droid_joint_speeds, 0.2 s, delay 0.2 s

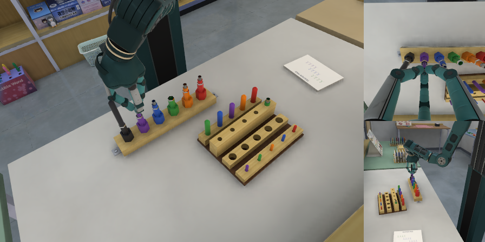R joints 41 13 96 -40 -100 -108, 318 -300 127, 0 0 -100, 56 83 0, 5, tips 0 -10 152, 9 5 152, -9 5 153. Torso joints 817. Camera 746 -411 546, -56 31 -77, 59 80 -11

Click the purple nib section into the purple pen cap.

[0.01, -0.01, -0.14, 0.01, 0.12, 0.09, 1.00, 0.000, 0.000, 0.000, 0.000, 0.000, 0.000, 0.000, 0.000, 0.000, 0.000]
